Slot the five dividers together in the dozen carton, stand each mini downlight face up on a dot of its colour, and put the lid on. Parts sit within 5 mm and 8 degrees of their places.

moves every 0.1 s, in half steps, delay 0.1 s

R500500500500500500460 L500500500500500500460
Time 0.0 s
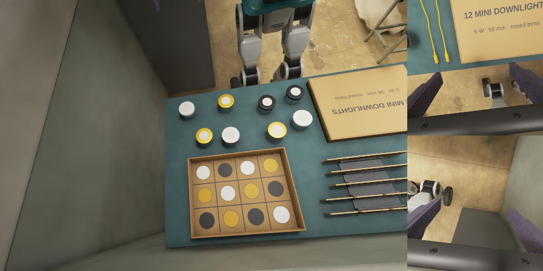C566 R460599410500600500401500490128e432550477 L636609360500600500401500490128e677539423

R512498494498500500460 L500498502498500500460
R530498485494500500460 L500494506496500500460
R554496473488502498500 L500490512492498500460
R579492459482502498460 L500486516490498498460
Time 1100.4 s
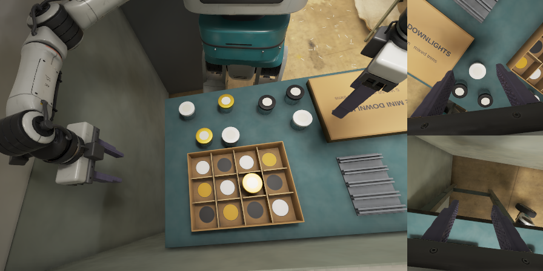C566 R416625279500600500491500600063e398566352 L566606310500600500436500423080e635547340

L494516506e498494500
L486534512
L478552518
L470570525
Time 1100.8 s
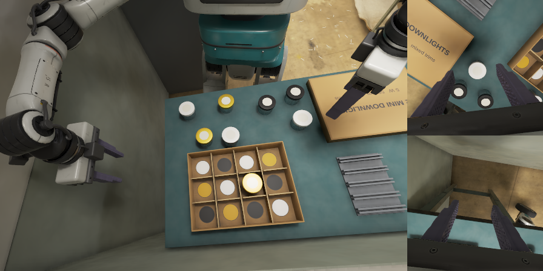C566 R416625279500600500491500600063e398566351 L564611312500600500436500423080e634546339

L466586529
L464592529
L470586525e475510464
L478574518e477506470
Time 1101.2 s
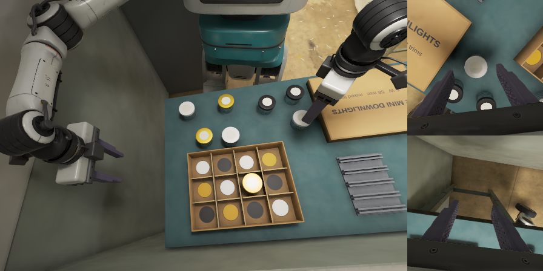C566 R416625279500600500491500600063e398566351 L557629318501600500436501423080e630549332

L488556510
L494538504
L498520502
hold
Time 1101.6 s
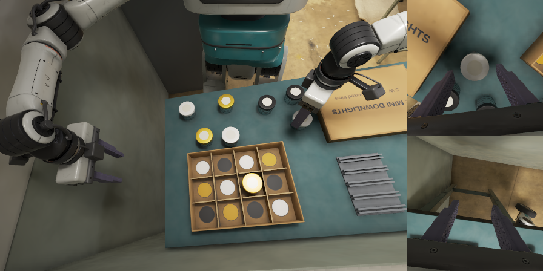C566 R416625279500600500491500600063e398566351 L555641320501600500436501423080e626551327

hold
hold
hold
L504484496
L510466490
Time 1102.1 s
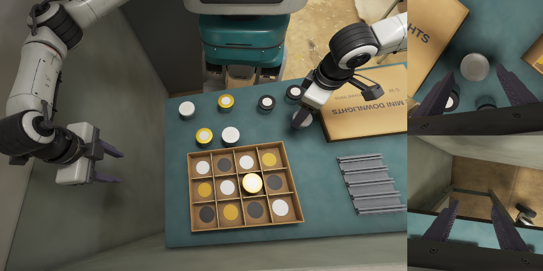C566 R416625279500600500491500600063e398566351 L555641320500600500436500423080e626551327

L518446484
L524430480
L530414475
L532406473500500500500e525486538
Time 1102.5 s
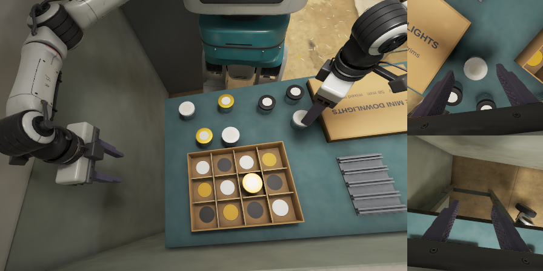C566 R416625279500600500491500600063e398566351 L559627316500600500436500423080e631550333

L530412477e517484530
L526426480e508486520
L520446484
L512464490
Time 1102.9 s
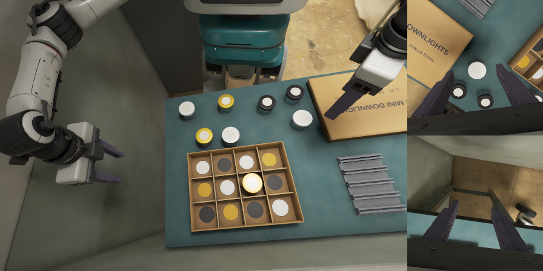C566 R416625279500600500491500600063e398566352 L565609311499600500436499423080e635547340

L506482496
hold
hold
hold
hold
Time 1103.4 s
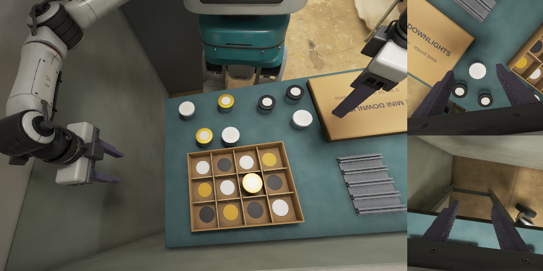C566 R416625279500600500491500600063e398566352 L566606310500600500436500423080e635546341

L494516504
L486532510
L476552518
L470570525
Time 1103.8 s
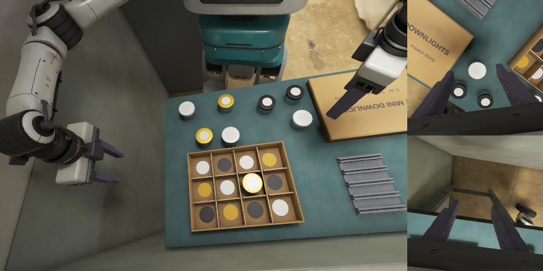C566 R416625279500600500491500600063e398566351 L564610312500600500436500423080e635547340

L466586529e482504472
L464592529
L470586525
L480574518
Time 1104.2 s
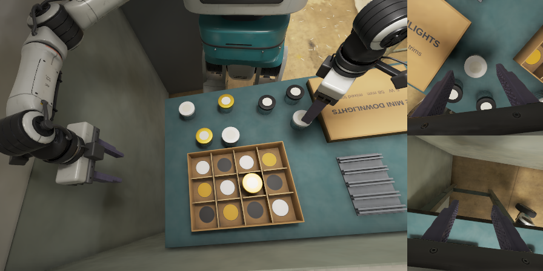C566 R416625279500600500491500600063e398566351 L557629318501600500436500423080e630548333

L488556510
L494538504
L498520500
hold
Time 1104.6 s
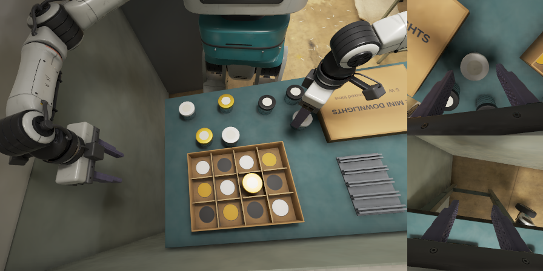C566 R416625279500600500491500600063e398566351 L555641320500600500436500423080e626551327

hold
hold
L504484496
L510466492e512486518
L518446484e520484528
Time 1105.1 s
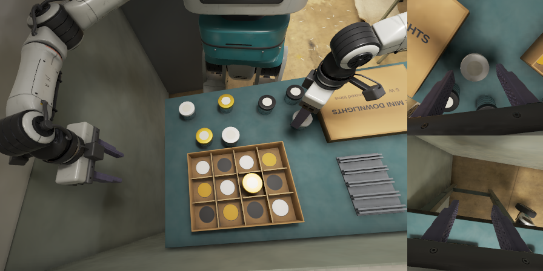C566 R416625279500600500491500600063e398566351 L555640320500600500436500423080e627551328

L524430480e527486536
L530414475
L532406473
L530412475
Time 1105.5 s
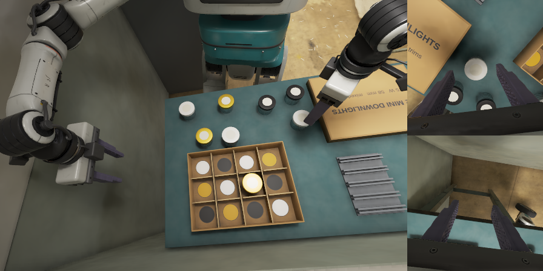C566 R416625279500600500491500600063e398566352 L560625315499600500436499423080e632548335

L526426480
L518444486
L512464490
L506482494
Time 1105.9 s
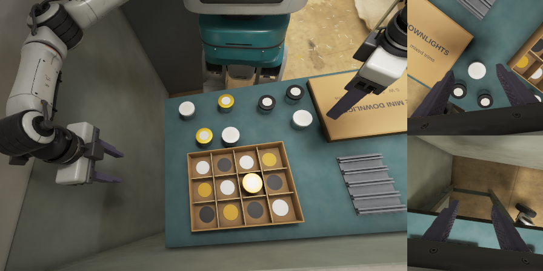C566 R416625279500600500491500600063e398566352 L566608311499600500436500423080e635547340

hold
hold
hold
L494516506e498494500
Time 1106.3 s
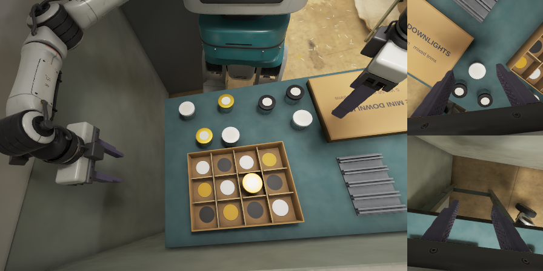C566 R416625279500600500491500600063e398566352 L566606310500600500436500423080e635547340

L486534512
L478552518
L472570524
L466586527
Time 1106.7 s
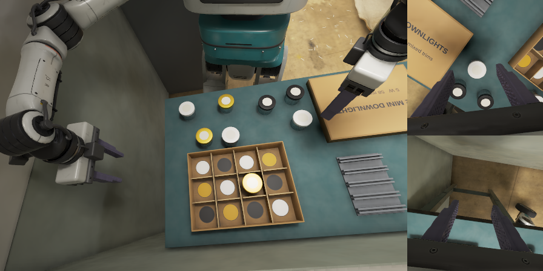C566 R416625279500600500491500600063e398566352 L563615313500600500436500423080e634546339

L464592529
L470586525e473508464
L480574518e477508470
L488554510
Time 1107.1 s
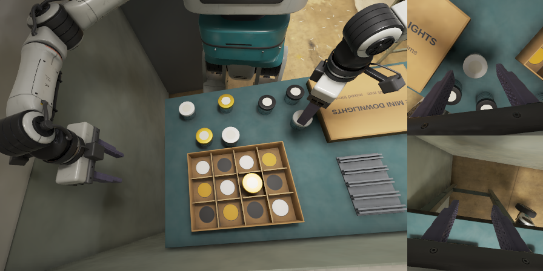C566 R416625279500600500491500600063e398566351 L556634319501600500436500423080e629548331

L494538506
L498520502
L500506500
hold
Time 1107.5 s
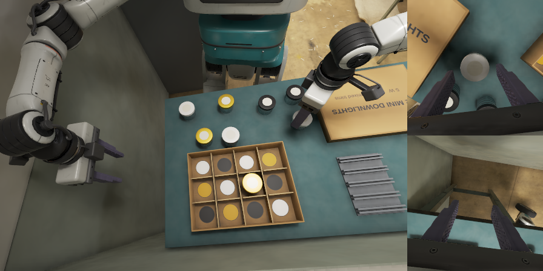C566 R416625279500600500491500600063e398566352 L555641320500600500436500423080e626551327

hold
L504484496
L510466490
L518446484
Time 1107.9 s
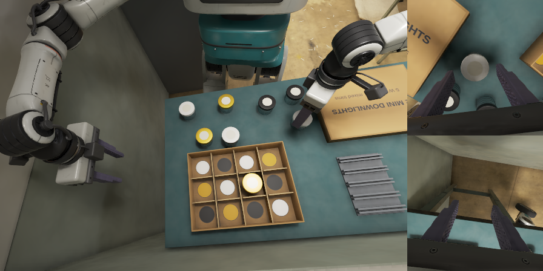C566 R416625279500600500491500600063e398566352 L555638319500600500436500423080e627550328

L524430482
L530414477
L532406473e519482536
L530412475
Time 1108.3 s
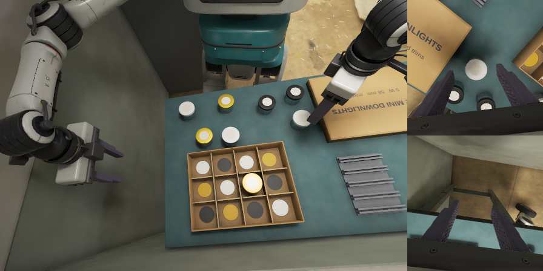C566 R416625279500600500491500600063e398566352 L561622315499600500436499423080e633549335

L526426480
L520446484
L512464488
L506482494
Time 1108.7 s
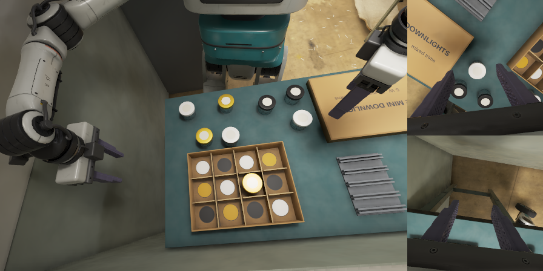C566 R416625279500600500491500600063e398566352 L566607311499600500436500423080e635547340

L502494498
hold
hold
L492516506
L486534512
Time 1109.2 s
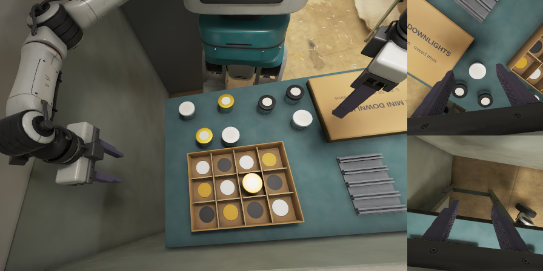C566 R416625279500600500491500600063e398566352 L567606310500600500436500423080e635546340

L478554518
L470570525e486500480
L466584527e477502470
L464590529e473506462
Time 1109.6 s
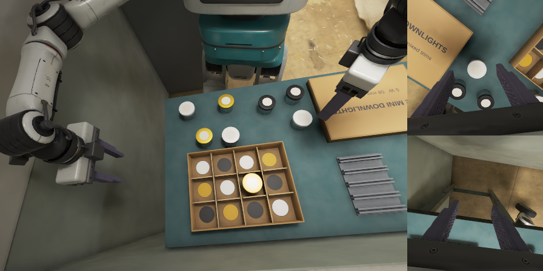C566 R416625279500600500491500600063e398566351 L562617314500600500436500423080e633547337

L470586525e473510462
L480574518
L488556510
L494540506
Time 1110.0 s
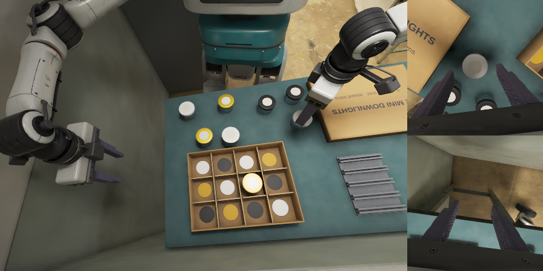C566 R416625279500600500491500600063e398566351 L556635319501600500436500423080e627549329

L498520502
hold
L500500500
hold
L502498498
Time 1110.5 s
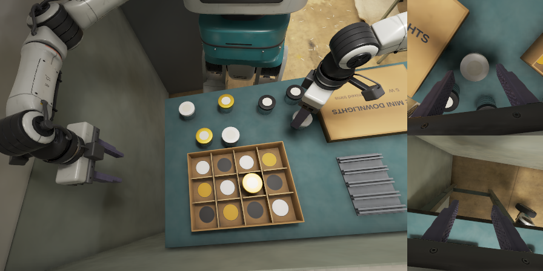C566 R416625279500600500491500600063e398566352 L555641320500600500436500423080e626551327

L506484494
L510468490
L516448486
L524430482
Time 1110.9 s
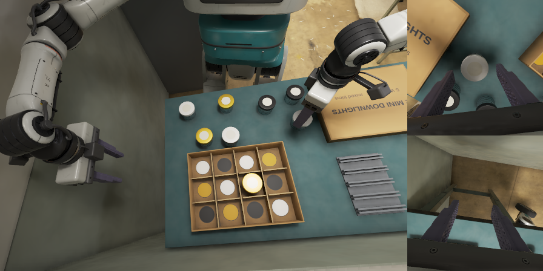C566 R416625279500600500491500600063e398566352 L556637319500600500436500423080e628550329

L530414475e525482540
L532406473
L530412475
L526426480
